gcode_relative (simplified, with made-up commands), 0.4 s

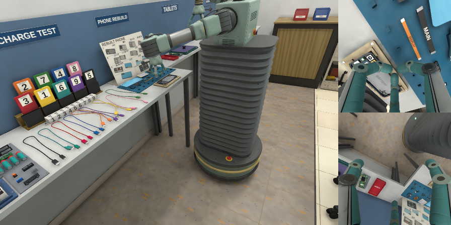R 380 -246 1081, 0 0 -100, 0 100 0, 142, tips 0 -82 147, 71 41 147, -71 41 147. L 466 239 837, -1 0 -100, 100 0 -1, 12, tips 0 14 132, 12 -7 132, -12 -7 132. Base. Camera -298 1200 1310, 49 -68 -54, -84 -54 -8

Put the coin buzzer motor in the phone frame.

T1 G91 G1 X0.2 Y-0.5 Z-0.2
T2 G91 G1 X20.7 Y-16.0 Z-4.7 A0.0 B0.0 C0.0 S12.4
